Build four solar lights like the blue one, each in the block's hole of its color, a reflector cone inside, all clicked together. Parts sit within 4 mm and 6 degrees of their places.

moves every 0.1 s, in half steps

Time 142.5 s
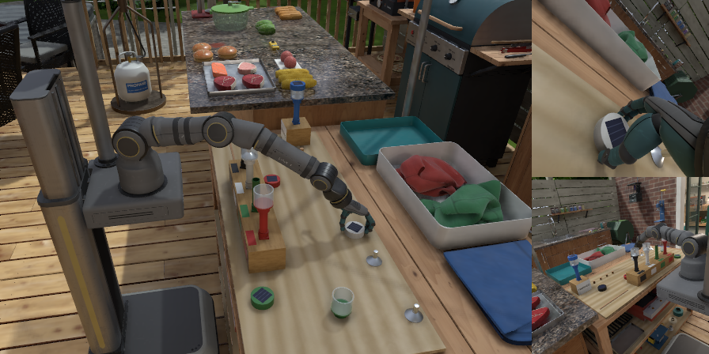C533 R565711500500600500600500491056t513505604i520573605m505573605e468638519

Rt500505500i500495500m500495500
Rt500507500i500497500m500497500
Rt501522498i499491500m500491499
Rt503536493i499484499m500484497
Rt503539490i499481498m500482496
Rt503539489i498479497m500480495
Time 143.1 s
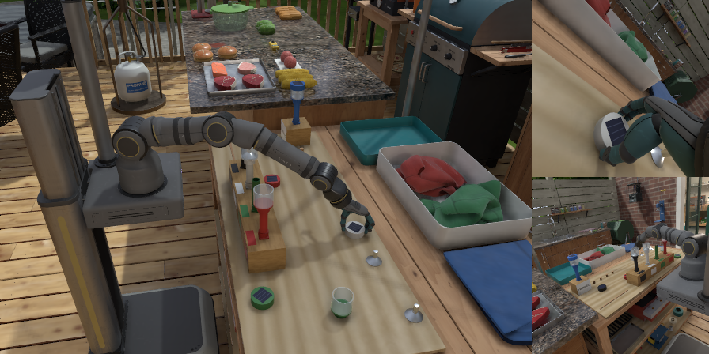C533 R565711500500600500600500491052t513508605i520572606m505572605e468638519

R500494500
R500472500498496500500
R498444500498494500500
R491410504500490500500
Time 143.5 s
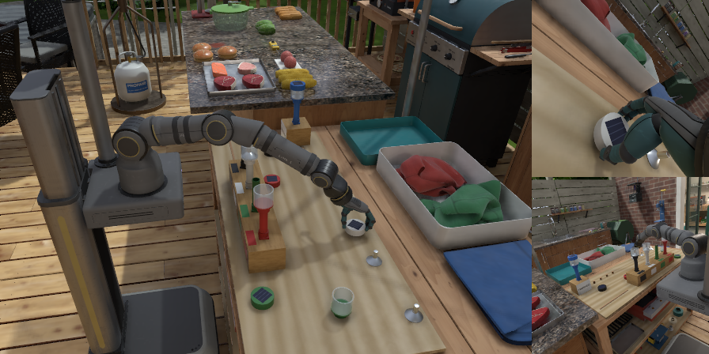C533 R565708500500600500600500493051t512509605i520572606m505572605e467635519

R477388508500486500500
R464376515500484500500
R449378522500484500500
R436384526500484502500
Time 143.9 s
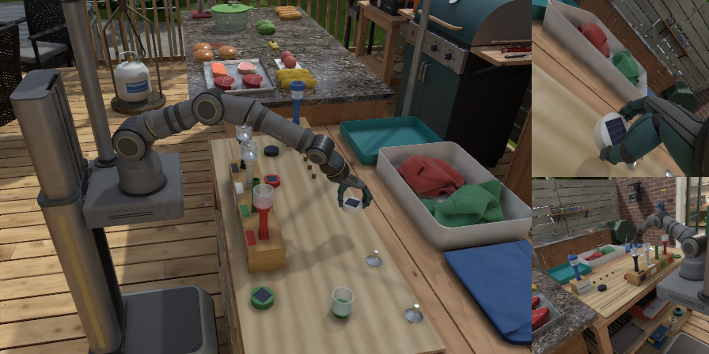C533 R560686502501600499600499502051t512509605i520572606m505572605e461618520

R424392530500482502500
R413400536500482502500
R407408538500482502500
R400416541500484502500
